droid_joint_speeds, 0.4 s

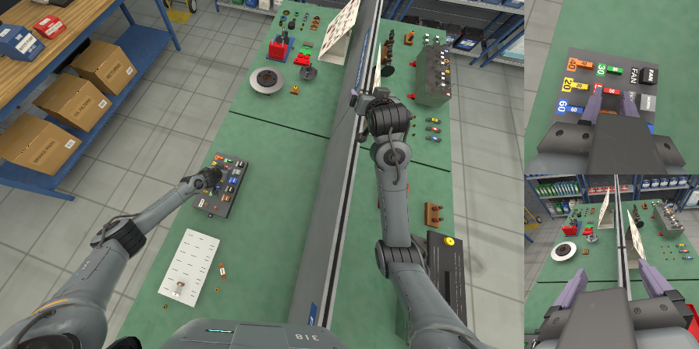R joints 25 21 -11 105 0 -70 21, 684 -314 511, 85 -19 -49, -16 -98 9, 94. L joints 30 28 -62 59 -13 -23 60, 588 216 69, 57 -15 -81, -26 -96 0, 35. Torso joints 716. Base. Camera 216 3 973, 36 2 -93, 6 -100 0

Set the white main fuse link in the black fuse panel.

[0.00, 0.00, 0.00, 0.00, 0.00, 0.00, 0.00, 0.00, -0.01, 0.05, 0.02, 0.10, -0.03, -0.05, 0.02, 0.63, 0.000, 0.000, 0.000, 0.000]
